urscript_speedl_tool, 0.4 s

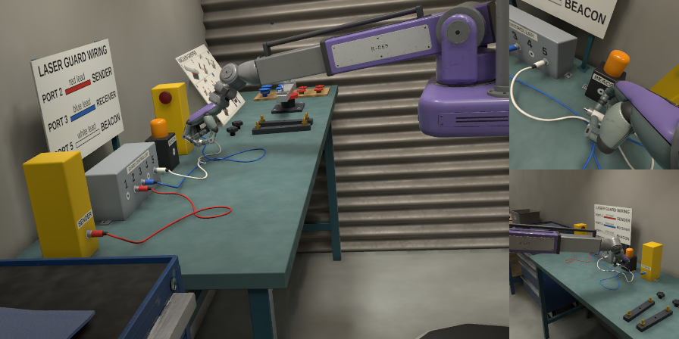R -211 471 1821, -3 95 -32, -99 0 10, 0, tips 17 37 103, 19 60 104, 7 33 70, -8 28 64, -17 31 56. Base. Camera 527, -3 29 96, 99 11 0

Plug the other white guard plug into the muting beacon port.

speedl(in_tool([0.019, 0.002, -0.037, -0.38, 0.18, 1.00]), a=5)
rq_move(255)
set_thumb([0.000, 0.000, 0.000])
set_index([0.000, 0.000, 0.000])
set_middle([0.000, 0.000, 0.000])
set_ring([0.000, 0.000, 0.000])
set_little([0.000, 0.000, 0.000])
set_base([0.000, 0.000, 0.000])
